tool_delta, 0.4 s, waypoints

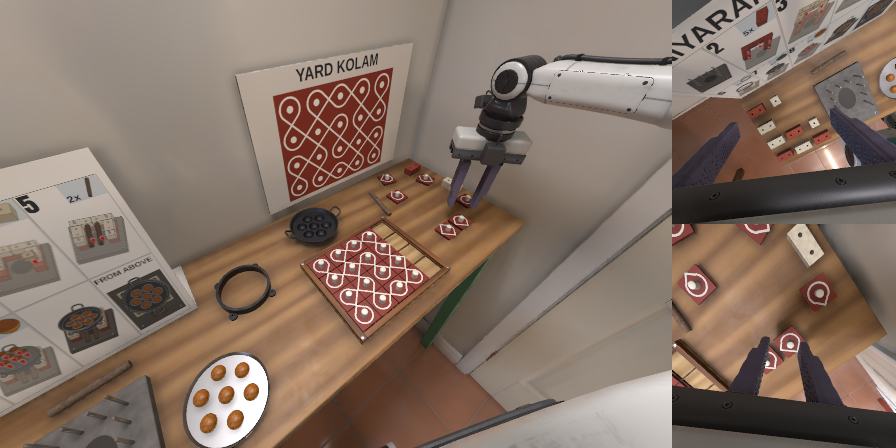R 297 386 462, 0 100 -1, 98 0 -18, 40. L -470 212 -2, 0 100 0, 96 0 28, 128. Base. Head -16 45. Camera 450, 0 71 71, 100 0 0

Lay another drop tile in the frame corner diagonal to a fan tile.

R572538517500501521500 L500500500 B500500500
